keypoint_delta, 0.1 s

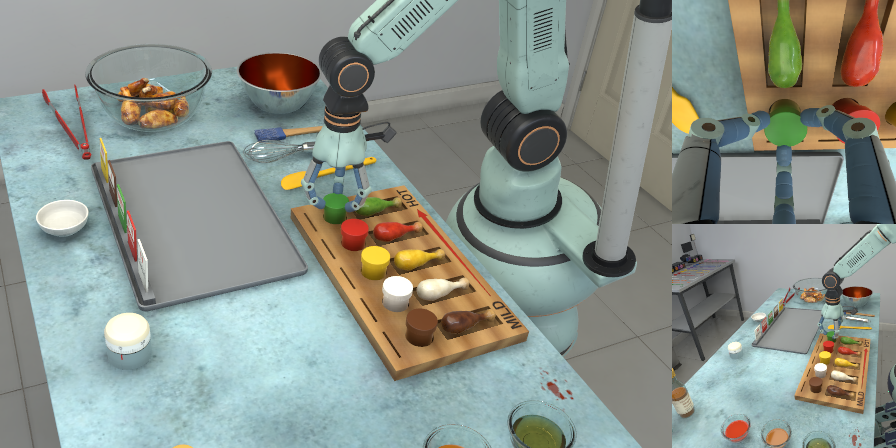R 56 810 1131, 1 100 -1, -12 -1 -99, 38, tips 0 -25 144, 25 14 145, -24 14 145. Base. Camera 871, 4 61 79, 100 -7 0

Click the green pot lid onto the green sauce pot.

R500487500498500485502500515t500529484i462479473m538478473 B500500500
